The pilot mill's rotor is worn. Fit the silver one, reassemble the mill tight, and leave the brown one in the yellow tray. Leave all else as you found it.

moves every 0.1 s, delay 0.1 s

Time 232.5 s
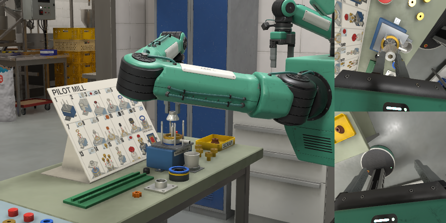C510 R609533712499600500569501572110e691513738 L502564625500600500594500466023e482526535

L501510499
L501510499
L501510499
L501510499
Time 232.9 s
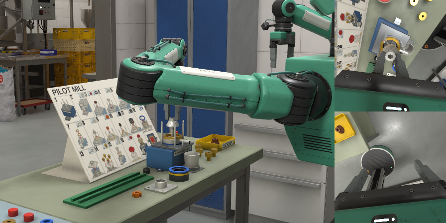C510 R609533712499600500569501572110e691513738 L502569625500600500594500466023e482528535

L501505499
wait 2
L501499499
L501500499
L501507499e500500500
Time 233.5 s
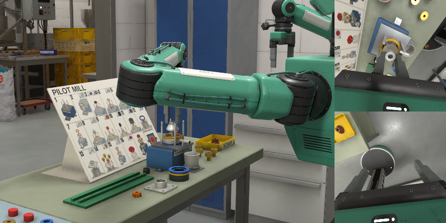C510 R609533712499600500569501572110e691513738 L502571625500600500594500466023e482529534

L501513499
L501514499
L501513499
L501507499
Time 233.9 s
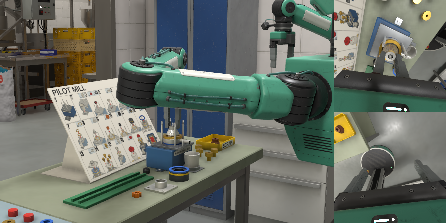C510 R609533712499600500569501572110e691513738 L502576625500600500594500466023e482530534

hold
hold
L501501499500501500510
hold
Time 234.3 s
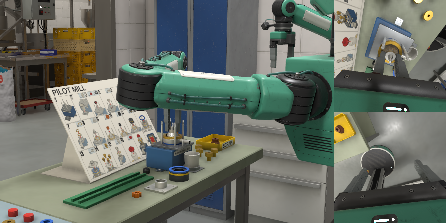C510 R609533712499600500569501572110e691513738 L502578625500600500594500466023e482531534

hold
hold
L501491500
L501477500
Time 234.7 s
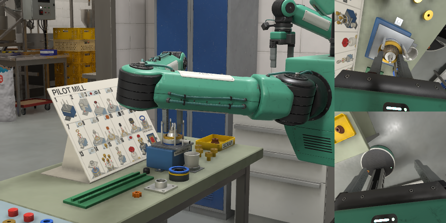C510 R609533712499600500569501572110e691513738 L502578625500600500594500465033e482532534

L499464496
L497458489
L493469477500502500500e507490481
L488493462500503500500
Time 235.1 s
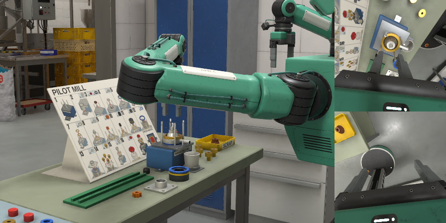C510 R609533713499600500569501572110e691513738 L501563622500600501593500464033e483527532

L485510452500504500500
L484517450499504500500
L484519451499504500500
L485519452500505500500
